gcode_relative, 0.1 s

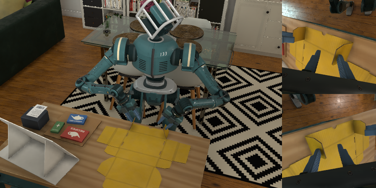R 392 -63 81, 9 52 -85, 14 84 53, 45. L 417 108 83, -8 -53 -84, 13 83 -54, 45. Base. Camera 1766 191 1252, -81 -13 -58, -17 99 1

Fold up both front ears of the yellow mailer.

T1 G91 G1 X1.2 Y4.7 Z-9.3 A-0.6 B0.4 C-0.1 S40.2
T2 G91 G1 X-0.7 Y-4.4 Z-8.2 A0.5 B0.0 C0.1 S39.6
